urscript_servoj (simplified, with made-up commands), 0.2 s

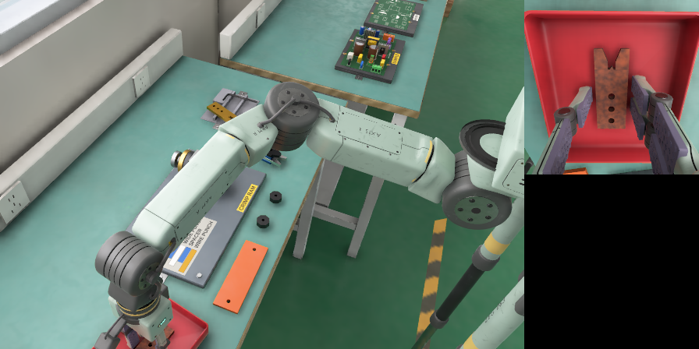R joints -9 104 -102 78 -74 81 0, 636 443 23, 0 1 -100, 100 -9 0, 44. Torso joints 614. Base. Camera 344 685 806, 28 -64 -71, -89 -46 6
servoj([-0.1571, 1.8138, -1.7783, 1.3661, -1.2904, 1.4181, -0.0032])
rq_move(162)
set_torso([0.614])
set_base([0.000, 0.000, 0.0000])

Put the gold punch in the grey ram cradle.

servoj([-0.1558, 1.8267, -1.7678, 1.3634, -1.2801, 1.4318, -0.0059])
